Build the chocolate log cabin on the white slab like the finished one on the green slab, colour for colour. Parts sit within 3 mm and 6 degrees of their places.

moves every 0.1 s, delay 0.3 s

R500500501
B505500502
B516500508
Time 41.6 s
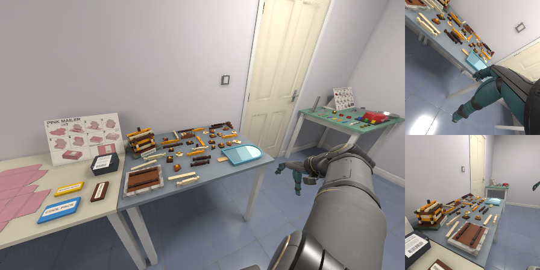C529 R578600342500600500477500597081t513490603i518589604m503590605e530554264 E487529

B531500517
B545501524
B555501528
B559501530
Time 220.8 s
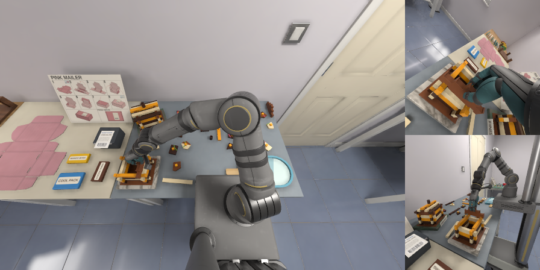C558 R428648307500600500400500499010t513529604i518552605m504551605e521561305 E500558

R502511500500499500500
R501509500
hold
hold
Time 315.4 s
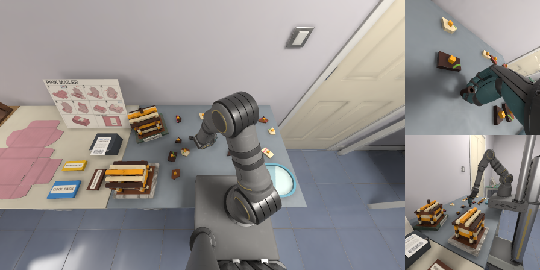C558 R513681350500600500561500579013t513527604i518553605m504553605e518562304 E500558

R464464480500492500500
R454470474500489500500
R449474472500488500500
R448477472500488500500
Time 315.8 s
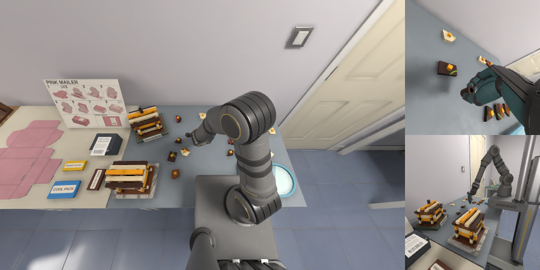C558 R507669348500600500558500582013t513527604i518553605m504553605e522555296 E500558

R447478472499488500500
R447479471499488500500
R447479472499488501500
R447479472500488501500
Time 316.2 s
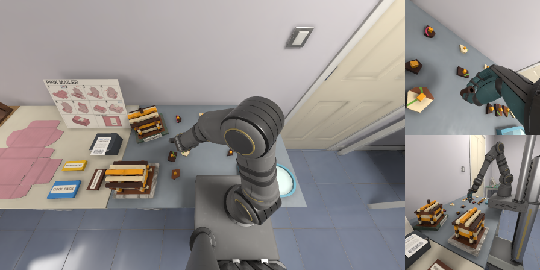C558 R489659338500600501546499589013t513527604i518553605m504553605e522551288 E500558

R448478472500488501500
R448478471500488500500
R448478471500488500500
R447479472500487500500e485507503
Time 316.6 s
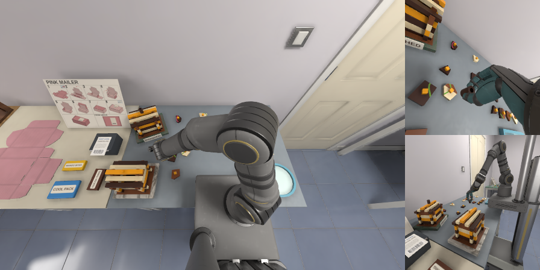C558 R470652327500600500532500595013t513527604i518553605m504553605e519551284 E500558

R447478472499487501500
R448478472499488501500
R448478472500488501500
R448478471500488500500
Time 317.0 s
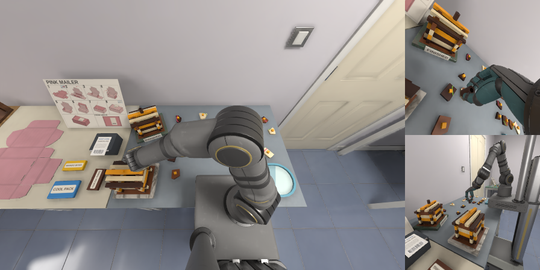C558 R451644317501600501517499599013t513527604i518553605m504553605e514552283 E500558

R448479472500488500500
R449480472500488500500
R452484474500489501500
R462496480500491501500
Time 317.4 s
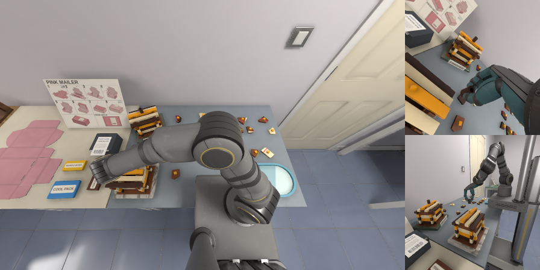C558 R432636306501600500502500600013t513527604i518553605m504553605e507556284 E500558

R475509487500494501500
R488516494
R496515497500498501500
R500510500
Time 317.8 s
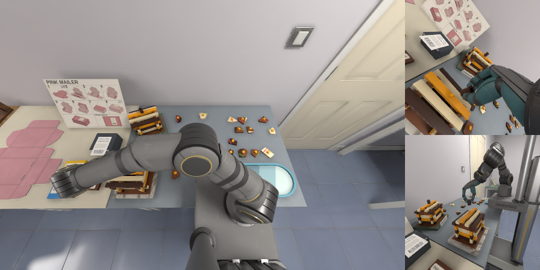C558 R416632298501600500489500599013t513527604i518553605m504553605e497563283 E500558

R501506501
hold
hold
hold
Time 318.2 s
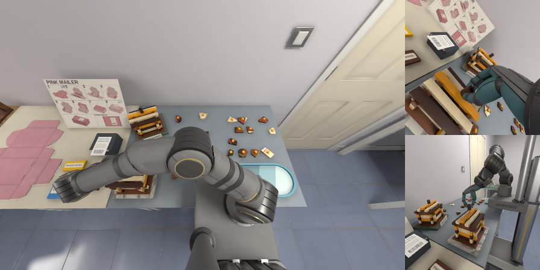C558 R413637296500600500487500599013t513527604i518553605m504553605e494566282 E500558

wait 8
R502501500501500499500
R502503500
R502507500501500498500
R501510500501500499500
R501511500
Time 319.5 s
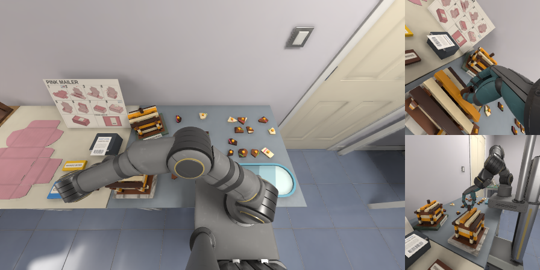C558 R413638296500600501487499599013t513527604i518553605m504553605e494566282 E500558

R501509501
hold
hold
hold
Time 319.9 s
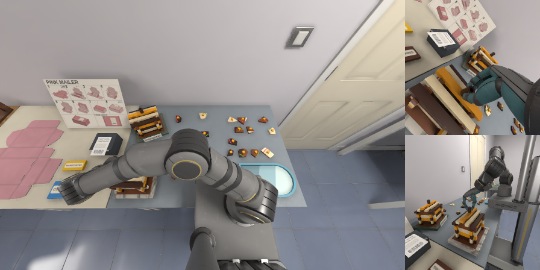C558 R414641296502600502487498599013t513527604i518553605m504553605e492568282 E500558

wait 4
R501500500
R501500499
hold
hold
hold
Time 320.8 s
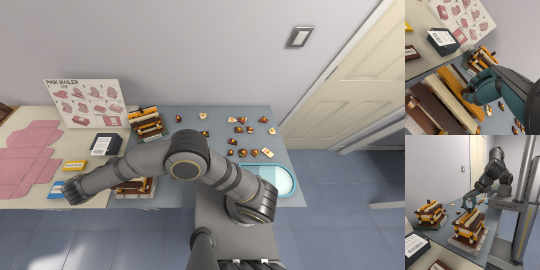C558 R414643296502600502487498599013t513527604i518553605m504553605e492568282 E500558

Rt500507498m500496498
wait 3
R501499501t500504499i500497499m500498499
Rt500501500i500501500m500500501
Rt500499500m500501500
Rt500498500i500502500m500502500
Rt500498500i500502500m500502500
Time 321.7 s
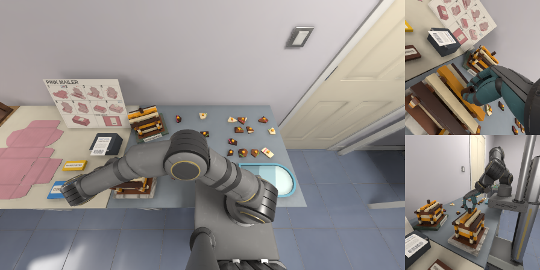C558 R414643296502600502487498599013t513527604i518553605m503552605e492568282 E500558

Rt500497500i500503500m500503500
Rt500495500i500504500m500505500
Rt500495500
hold
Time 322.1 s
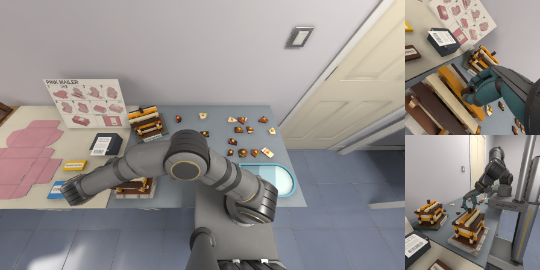C558 R414643296502600502487498599018t513525605i518555605m503555605e492568282 E500558

hold
hold
hold
hold
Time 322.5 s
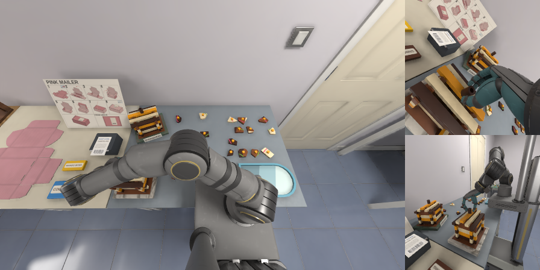C558 R414643296502600502487498599027t513519605i518559605m503559605e492568282 E500558

hold
R501495501
R501488501
R504478500
R510469500
R521465499e523478500
R535466497e534471499
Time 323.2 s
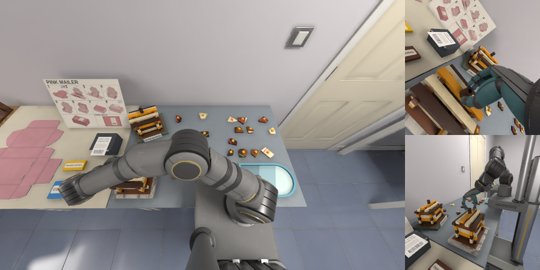C558 R414640296502600502487498599027t513519605i518559605m503559605e492568282 E500558

R544473496
R545480496
R537487497
R528491498
